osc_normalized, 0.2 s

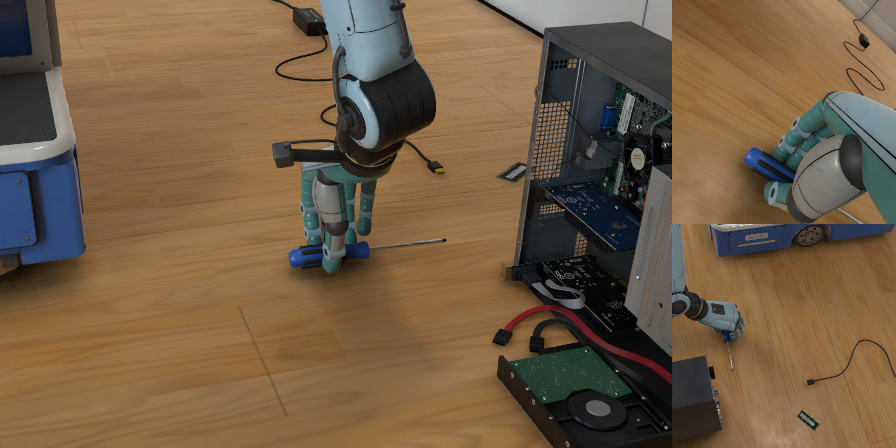R 378 544 25, 0 0 -100, -100 4 0, 21, tips 18 37 148, 25 75 149, 5 76 149, -15 72 144, -32 73 130. Camera 1283 237 573, -83 29 -47, 32 95 3

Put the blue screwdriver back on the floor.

[0.005, -0.002, 0.057, 0.000, 0.000, 0.000, 0.89, 0.000, 0.000, 0.000, 0.000, 0.000, 0.000, 0.000, 0.000, 0.000, 0.000, 0.000, 0.000, 0.000, 0.000, 0.000]
